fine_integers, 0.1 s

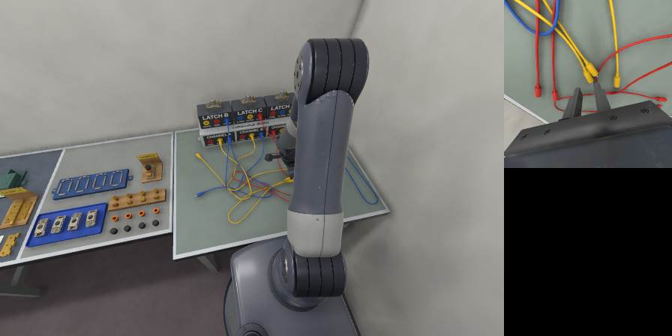R 418 -128 53, -2 -26 -96, 100 -8 0, 24. Base. Camera 12 138 753, 56 -12 -82, -20 -98 0
41823,-12813,5270,21634,19969,-2908,2432,0,0,0

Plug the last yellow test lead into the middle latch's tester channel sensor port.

42131,-14063,4554,21582,21006,-1983,1932,-5,-2,0
